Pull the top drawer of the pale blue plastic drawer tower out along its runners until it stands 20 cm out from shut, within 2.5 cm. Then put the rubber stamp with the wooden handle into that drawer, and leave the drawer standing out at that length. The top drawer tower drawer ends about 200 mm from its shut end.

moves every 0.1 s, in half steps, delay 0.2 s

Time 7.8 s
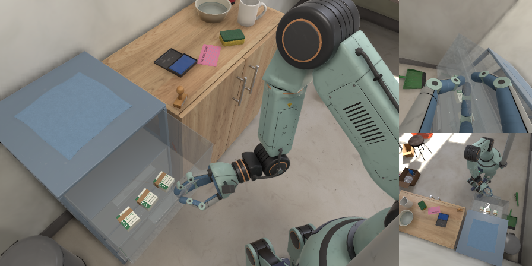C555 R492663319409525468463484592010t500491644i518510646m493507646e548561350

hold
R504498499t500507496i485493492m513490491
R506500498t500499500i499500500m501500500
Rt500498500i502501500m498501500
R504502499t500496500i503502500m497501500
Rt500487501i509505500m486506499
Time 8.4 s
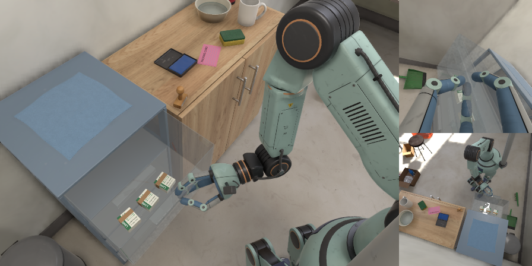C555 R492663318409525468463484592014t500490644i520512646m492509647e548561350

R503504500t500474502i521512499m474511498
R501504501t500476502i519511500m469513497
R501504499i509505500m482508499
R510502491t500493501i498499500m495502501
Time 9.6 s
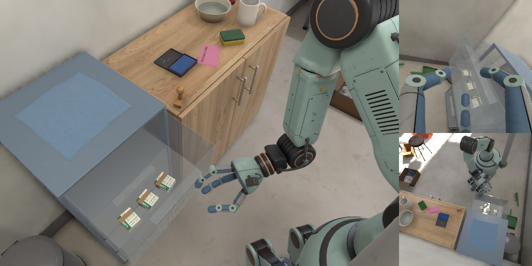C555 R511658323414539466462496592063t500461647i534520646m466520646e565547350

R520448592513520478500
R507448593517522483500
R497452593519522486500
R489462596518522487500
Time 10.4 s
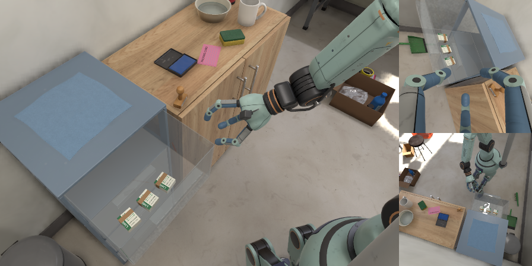C555 R512642368424565504489482598063t500461647i534520646m466520646e582525329

R467504599514520485500
R464508598515518487500
R463510597513518488500
R463516588512516489500
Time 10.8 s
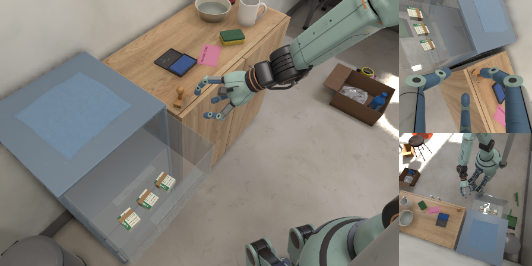C555 R505642387432571519499474596063t500461647i534520646m466520646e578528333

R464518577512512492500
R471520555507508496500
R478520530504504499500
R488514511501502499500
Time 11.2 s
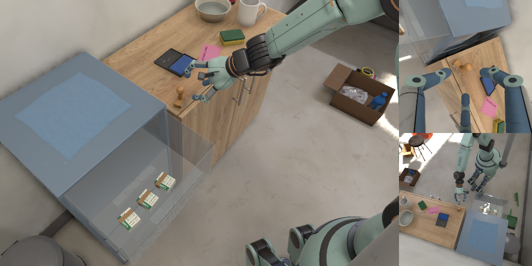C555 R498646404439573530507467594063t500461647i534520646m466520647e571535340

R494504502
hold
hold
R493510504t500505500i496498500m504498500
R485518508
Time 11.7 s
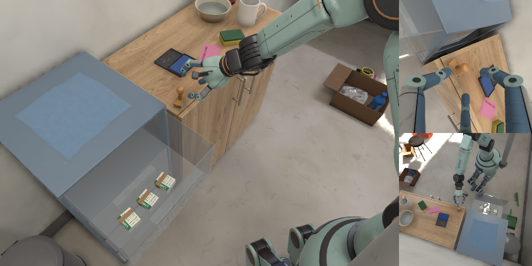C555 R497647406439573531507466594063t500461647i534520646m466520646e570536341

R477528513t500505500i496498500m504498500
R468536515t500505500i496498500m504498500
R469534514t500505500i496498500m504497500
R475528511t500505500i496498500m504497500
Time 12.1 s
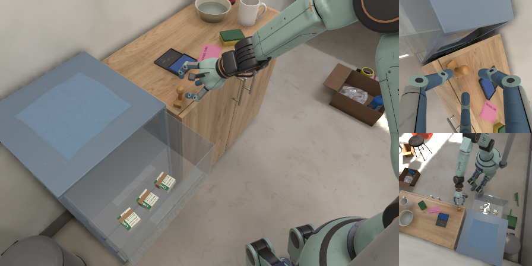C555 R493652408439573531507466594054t500466647i530518646m469518646e565542345

R482522510t500505500i497498500m504498500
R487516509t500505500i497498500m504498500
R493508504t500505500i497498500m504498500
Rt500505500i497498500m504498500
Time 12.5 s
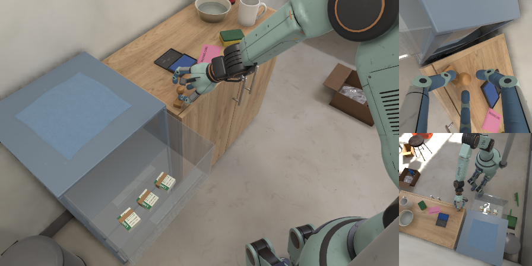C555 R488658410439573531507466594043t500473647i526515646m474515646e562547348

R500500500t500505500i497498500m504498500
Rt500505500i497498500m504498500
Rt500505500i497498500m504497500
Rt500505500i501500500m504497500
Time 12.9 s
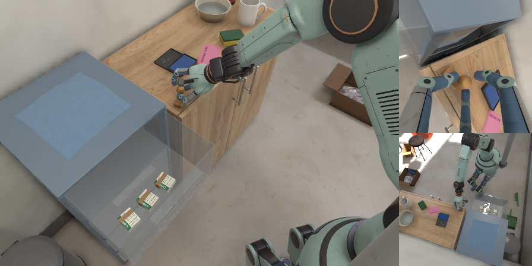C555 R487659411439573531507466594031t500479647i522513646m479512646e561547348

Rt500505500m504497500
Rt500501500m502499500
Rt500503498i495497499m504498498
Rt500505497i491495497m508495496
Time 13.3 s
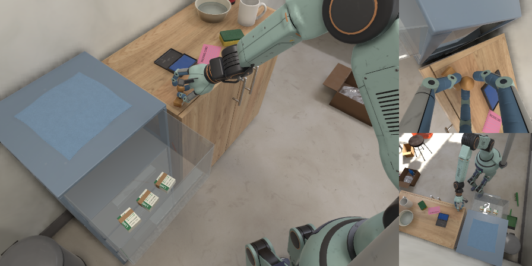C555 R487659411439573531507466594026t500483647i522513646m482511647e561547348

Rt500506497i491495497
Rt500507497i492496497m508495496
Ri492496497m509494496
hold
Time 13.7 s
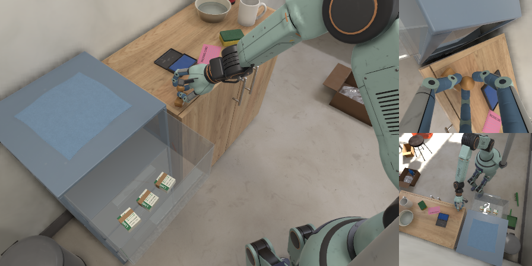C555 R487659411439573531507466594023t500484646i520511646m483510646e561547348

R500498500
R500482500
R500464497
R504440489500496500500
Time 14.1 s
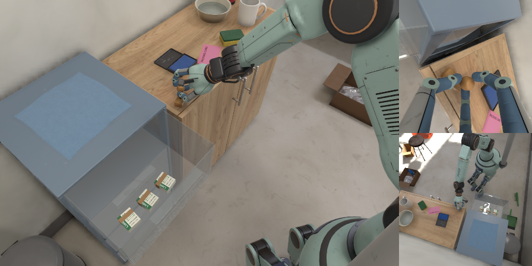C555 R487658411439573531507466594023t500484646i519511646m483510646e562546347

R504422475500492500500
R506428447501484499500
R503444422501474499500t500507497i492495497m510494495
R497462409501466499500
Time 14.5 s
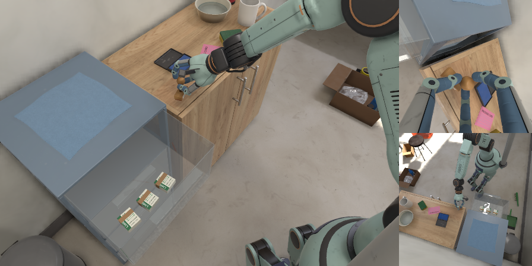C555 R488644406438573529503466594023t500484646i519511646m483510646e567536340

R490476404500464500500t500508496i491494496m511493494
R482488407501462501500t500510496i489494495m512492494
R473496412501462501500t500510495i488493494m513492493
R462506418500462500500
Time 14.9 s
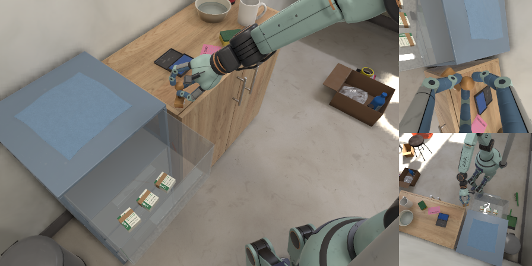C555 R486636384433573512477464590022t500484646i519511646m483509646e571530332

R456512424500462503500i489493495
R452518425500462503500t500508496i491495496m511493494
R450522429500464503500t500509496i490494496m512492494
R447526432501464504500t500506498i493496498m509494496
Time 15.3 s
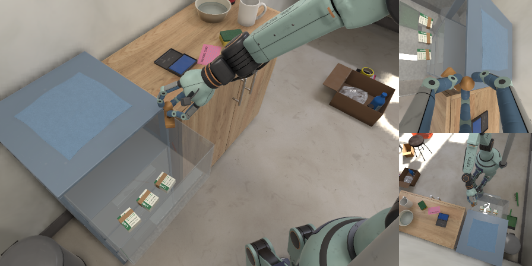C555 R478638368431572495456463581022t500484646i519510645m483509646e566531331

R446532430501462504500
R450542435501466504500t500507497i493497497m509493495
R459546448501474504500
R475544469501484501500m508493495
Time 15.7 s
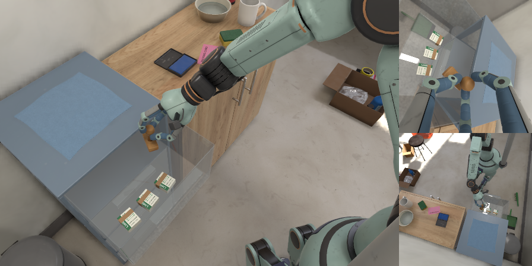C555 R466646350434571476434460564022t500484646i519510646m483510646e556538333

R490536485500492500500
R497518497
R500506500i494497498
hold
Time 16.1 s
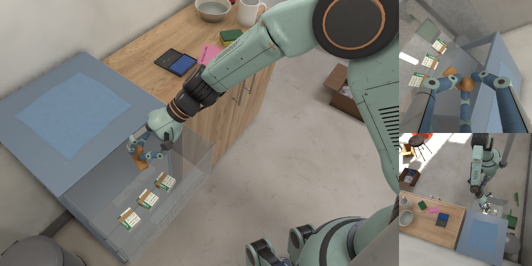C555 R462653345435570470429460558022t500484646i518510645m482509646e551543335

hold
R493512498501498499500
R486530493502498496500
R478548490503496495500
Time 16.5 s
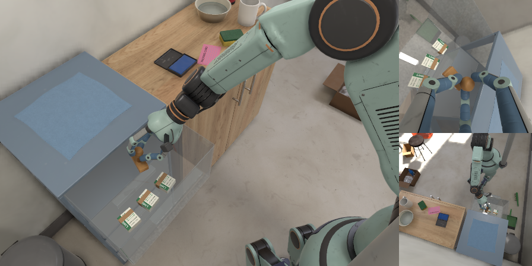C555 R462654345435570471429460558022t500484646i518510646m482509646e550544335

R470562487505494493500
R464568484505494493500
R463570482505496493500t499507497i493497497m510493495
R462568481t499508496i492496496m511492494
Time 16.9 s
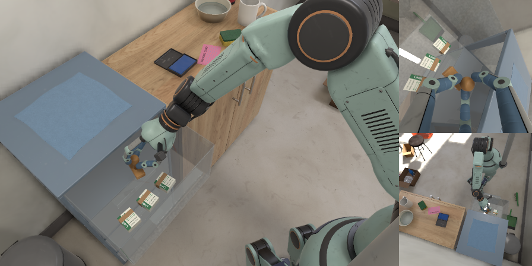C555 R455667342441575470425462554022t500484646i518510646m482509646e541553336

R459566480t499509496i491495496m512491494
R459566478503500500500t499510495i490495495m513491493
R464564481t499510495
R477552489t499510495
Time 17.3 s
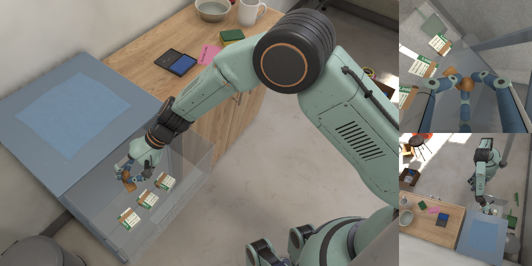C555 R448681338442576470424463553021t500485646i518510645m482509646e532566336

R490542498t499509496i491495496
R497532500t499508496i494496497m511492494
R500522500t499506497i496498498m509493495
R500512500t499506497m510493495
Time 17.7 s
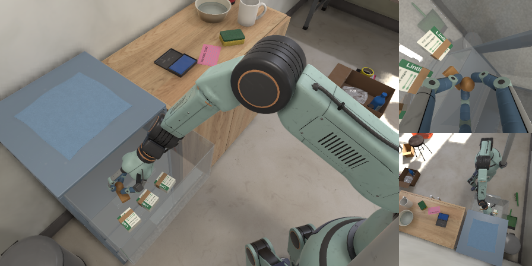C555 R443692336442576471424462552021t500485646i517510645m482509646e527575336

Rt499507497
R501502501t499508497i493497497m510492495
Rt499509496i491496496m511491494
Rt499507497i493496497m509493496
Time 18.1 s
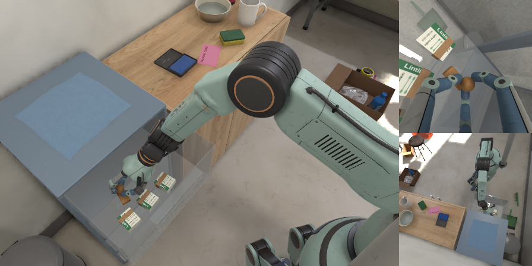C555 R443694336442576471424462552021t500485646i519510645m483509645e527576336

R500498500t500502499i498499499m503498499
R500496500t500499500i501501500m499501500
Rt500497500i503502500m497501500
Rt500495500i505503500m496502500
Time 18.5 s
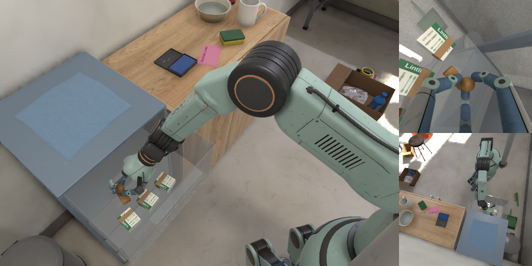C555 R443693336442576471424462552023t500484646i519510645m482510646e527575336

Rt500483500i511507501m488507500
R501498501i508505501m490506500
R510488505t500490500i504503501m494504500
R518474508
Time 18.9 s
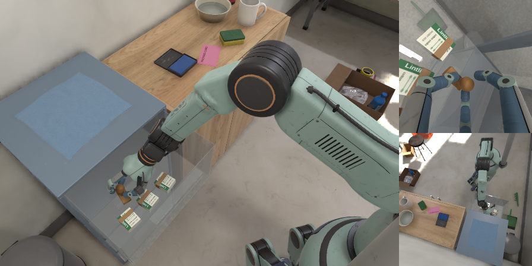C555 R443693336442576471424462552046t500470646i527516646m473515646e527575336

R526460514
R534446518497498500500
R540428521
R545412524i501500500
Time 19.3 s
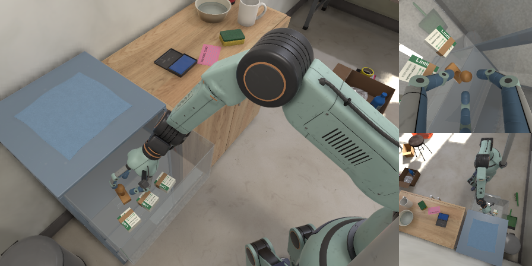C555 R449685339442576471424462552049t500467646i528516646m472516646e532567337

R547406523
R547406523
R541402522
R533400516500500500500
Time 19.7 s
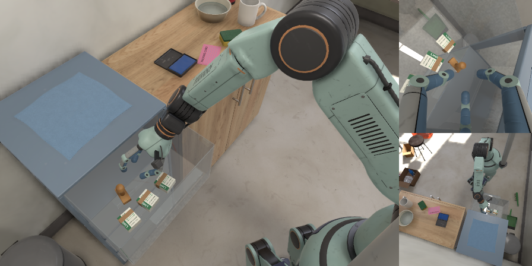C555 R459665344442576470424462552050t500467646i529516646m472516646e544551336

R519402510
R510410505
R504434502
R500456500
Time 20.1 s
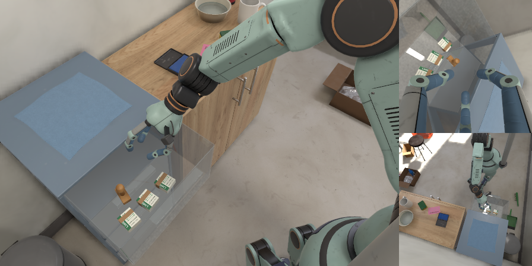C555 R464644347442576471424462552050t500467646i529516646m472516646e555538332

R497478500
hold
hold
R500500500
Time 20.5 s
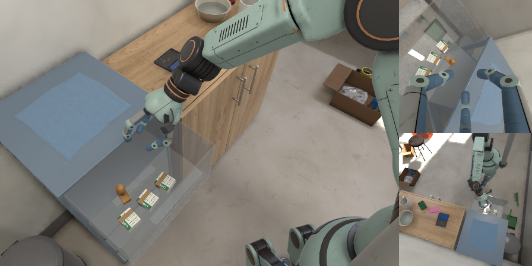C555 R464638347442576470424462552050t500467646i529516646m472516646e557535330

hold
hold
hold
hold
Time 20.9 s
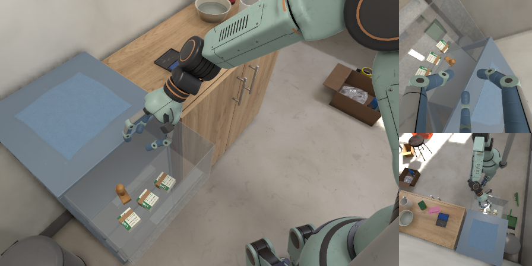C555 R464638347442576470424462552050t500467646i529516646m472516646e557535330

hold
hold
hold
hold
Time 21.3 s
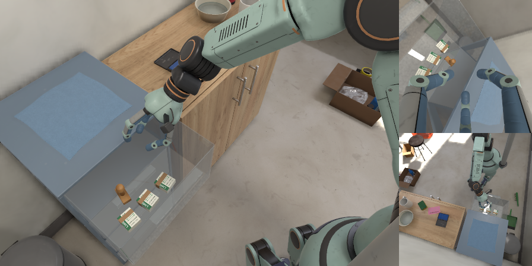C555 R464638347442576470424462552050t500467646i529516646m472516646e557535330

done
